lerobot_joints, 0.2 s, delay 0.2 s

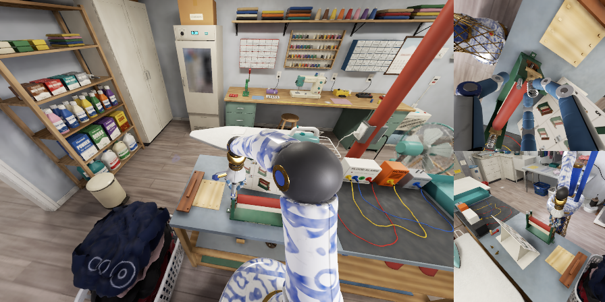R joints -24 22 2 104 -1 54 26, 465 188 1041, 1 1 -100, 100 -1 1, 36, tips 0 -46 147, 16 6 147, -15 6 147. Torso joints 589. Base. Camera 25 163 1625, 77 11 -63, 14 -99 0
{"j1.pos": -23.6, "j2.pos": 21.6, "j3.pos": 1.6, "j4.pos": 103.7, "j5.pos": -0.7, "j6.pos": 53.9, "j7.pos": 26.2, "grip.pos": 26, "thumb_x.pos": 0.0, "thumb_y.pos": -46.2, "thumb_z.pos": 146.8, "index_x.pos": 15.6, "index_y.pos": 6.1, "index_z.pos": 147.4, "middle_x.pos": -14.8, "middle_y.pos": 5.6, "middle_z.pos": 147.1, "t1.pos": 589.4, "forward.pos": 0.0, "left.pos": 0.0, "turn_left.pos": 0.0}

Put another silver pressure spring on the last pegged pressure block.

{"j1.pos": -23.3, "j2.pos": 22.0, "j3.pos": 1.8, "j4.pos": 104.3, "j5.pos": -0.3, "j6.pos": 52.6, "j7.pos": 25.4, "grip.pos": 15, "thumb_x.pos": 0.0, "thumb_y.pos": -46.7, "thumb_z.pos": 146.9, "index_x.pos": 6.0, "index_y.pos": 4.4, "index_z.pos": 143.7, "middle_x.pos": -5.8, "middle_y.pos": 4.7, "middle_z.pos": 143.6, "t1.pos": 589.4, "forward.pos": 0.0, "left.pos": 0.1, "turn_left.pos": 0.0}
